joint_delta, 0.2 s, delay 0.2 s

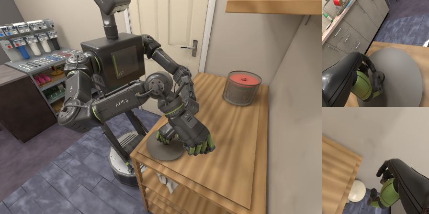R joints 79 33 -55 79 51 -84 35, 644 -211 253, 4 1 -100, 100 0 4, 20, tips 16 23 106, 17 72 107, 6 44 74, -10 40 66, -21 39 60. L joints 63 3 -70 62 93 -75 -67, 456 -104 36, -1 -3 -100, 45 89 -3, 7, tips 18 -31 107, 19 -61 108, 7 -45 63, -10 -43 56, -22 -42 51. Torso joints 407. Base. Camera 751 -480 635, -51 59 -62, 77 63 -3

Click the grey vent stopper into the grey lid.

R500500500500500500500501t500500500i500500500m499500500r500500500l500500500 L496493499486498503491493t501494496i501508496m500500500r499501501l500500500
